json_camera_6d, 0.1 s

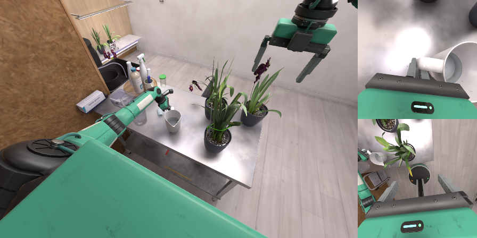R 287 -138 398, 0 63 77, 89 36 -30, 110. L -51 -63 1014, 51 51 69, 9 77 -64, 9. Camera 839, 0 -63 -77
{"right": {"position": [0.287, -0.138, 0.398], "rotation": [0.464, -0.685, 0.561, 0.886, 0.358, -0.296], "gripper": 0.110}, "left": {"position": [-0.051, -0.063, 1.014], "rotation": [0.853, -0.391, -0.346, 0.092, 0.765, -0.637], "gripper": 0.009}}

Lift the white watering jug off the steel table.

{"right": {"position": [0.286, -0.137, 0.398], "rotation": [0.464, -0.686, 0.560, 0.886, 0.359, -0.295], "gripper": 0.110}, "left": {"position": [-0.054, -0.055, 1.007], "rotation": [0.842, -0.454, -0.292, 0.178, 0.744, -0.644], "gripper": 0.000}}
